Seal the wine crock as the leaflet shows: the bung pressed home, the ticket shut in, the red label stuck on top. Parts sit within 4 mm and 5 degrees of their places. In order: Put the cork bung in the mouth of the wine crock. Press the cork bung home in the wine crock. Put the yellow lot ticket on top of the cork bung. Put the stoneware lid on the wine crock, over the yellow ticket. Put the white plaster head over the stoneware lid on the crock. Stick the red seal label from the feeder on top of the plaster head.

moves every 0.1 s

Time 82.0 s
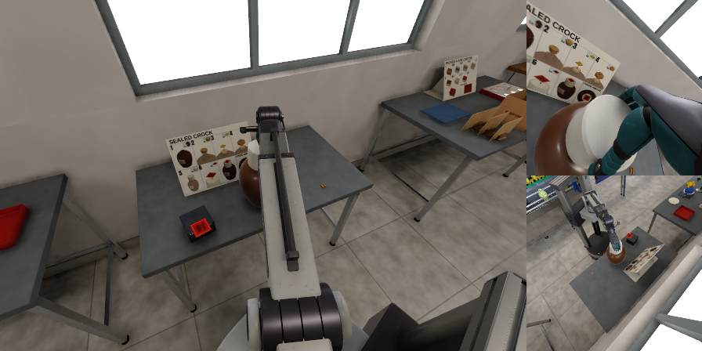C545 R494644438500600498489502599093t516481618i521610615m504611619r488608617l472604597e504598387 E458545

hold
hold
hold
R500502501t498518505i499491503m500496501r501497501
Rt500501500i499500500m499500500r500501500
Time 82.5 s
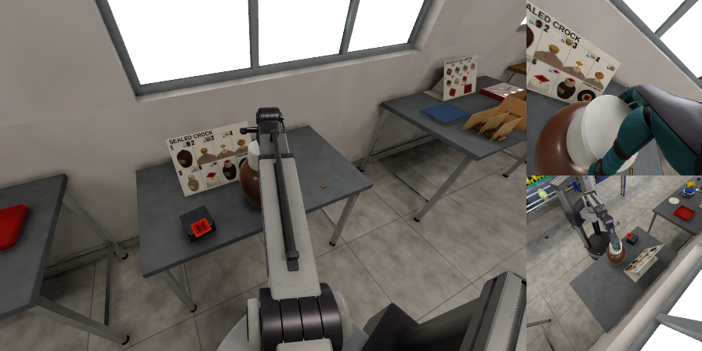C545 R495644438500600498489502599093t515480618i521611615m504611619r488608617l472604597e504599387 E458545

Rt500500499i500501500m500501500l500501500
Rt498500499i500500499m500501499r500500499l500501499
Rt499499499i500500499r500500499l500502499
Rt499499499m500501499r500501499
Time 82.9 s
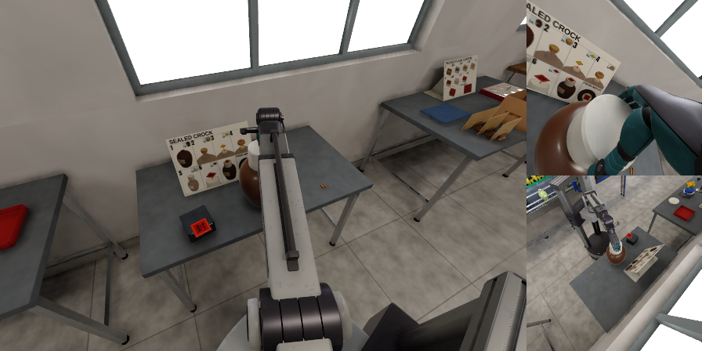C545 R495644438500600498489502599093t516478616i522613613m504613618r488610616l471605596e504599387 E458545

Rt498495498i499505497m500505497r500505497l500505496
Rt498492495i499510493m500509494r500509494l500509492
Rt498494491m500509493r500511493l499511490
Rt500498495r500508495l499508492
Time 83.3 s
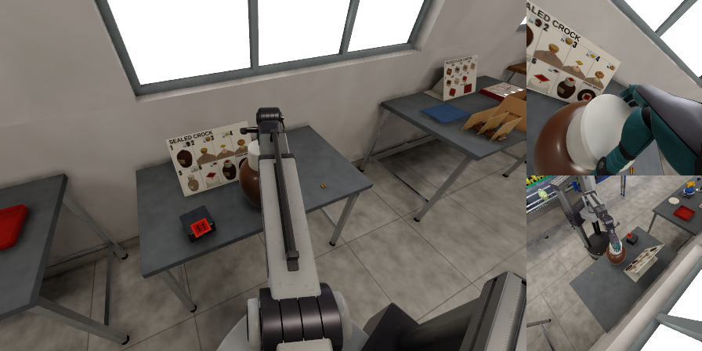C545 R495644438500600497489503599093t514470611i521622607m504621613r488619610l471614589e504599388 E458545

Rt501501498i501500500r500505497
Rt503500500
R499495500
R499484501
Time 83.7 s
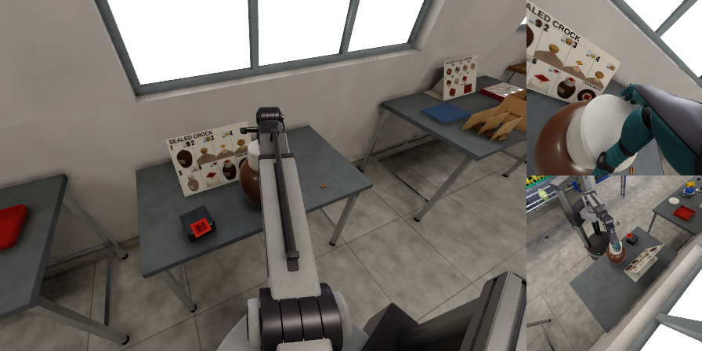C545 R495643438500600497489503599093t514472610i522622607m504624610r488624607l470618585e504598387 E458545

R499477501
R499475500
R499475500
R499475501
